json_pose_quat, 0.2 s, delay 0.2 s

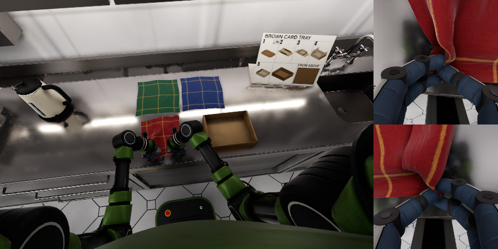R 407 -5 23, 0 0 -100, 11 -99 0, 0, tips 0 -4 144, 12 7 145, -12 3 146. L 408 129 19, 0 0 -100, 4 -100 0, 0, tips 0 11 143, 12 2 145, -12 1 144. Base. Camera 97 -9 873, 48 -7 -88, -15 -99 0
{"right": {"position": [0.407, -0.005, 0.023], "rotation": [0.002, -0.999, -0.053, -0.001], "gripper": 0.000, "thumb": [0.000, -0.004, 0.144], "index": [0.012, 0.007, 0.145], "middle": [-0.012, 0.003, 0.146]}, "left": {"position": [0.408, 0.129, 0.019], "rotation": [0.001, -1.000, -0.018, -0.002], "gripper": 0.000, "thumb": [0.000, 0.011, 0.143], "index": [0.012, 0.002, 0.145], "middle": [-0.012, 0.001, 0.144]}, "base": [0.000, 0.000, 0.000]}

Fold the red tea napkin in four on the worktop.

{"right": {"position": [0.407, -0.005, 0.024], "thumb": [0.000, 0.024, 0.127], "index": [0.012, -0.013, 0.135], "middle": [-0.012, -0.020, 0.133]}, "left": {"position": [0.408, 0.132, 0.014], "rotation": [0.000, -1.000, -0.018, -0.003], "thumb": [0.000, -0.011, 0.131], "index": [0.012, 0.022, 0.133], "middle": [-0.012, 0.019, 0.134]}}
